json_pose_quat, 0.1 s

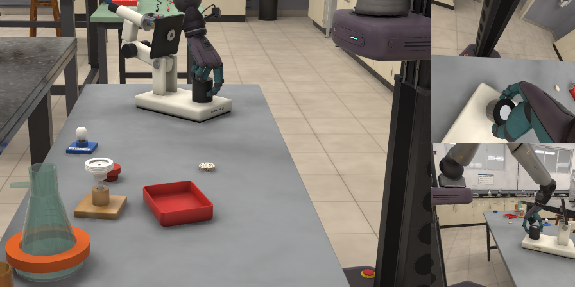R 437 -244 81, 18 -24 -96, -57 77 -30, 53, tips 14 12 124, 24 80 125, 6 80 125, -10 42 56, -22 42 51. Camera 786 1499 529, -20 -92 -33, -98 21 1
{"arm": {"position": [0.437, -0.244, 0.081], "rotation": [0.048, -0.309, 0.939, -0.142], "gripper": 0.053, "thumb": [0.014, 0.012, 0.124], "index": [0.024, 0.080, 0.125], "middle": [0.006, 0.080, 0.125], "ring": [-0.010, 0.042, 0.056], "little": [-0.022, 0.042, 0.051]}}

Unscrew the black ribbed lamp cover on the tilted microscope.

{"arm": {"position": [0.436, -0.245, 0.082], "rotation": [0.045, -0.289, 0.945, -0.147], "gripper": 0.059, "thumb": [0.014, 0.008, 0.124], "index": [0.024, 0.084, 0.125], "middle": [0.006, 0.084, 0.125], "ring": [-0.011, 0.042, 0.057], "little": [-0.021, 0.041, 0.051]}}
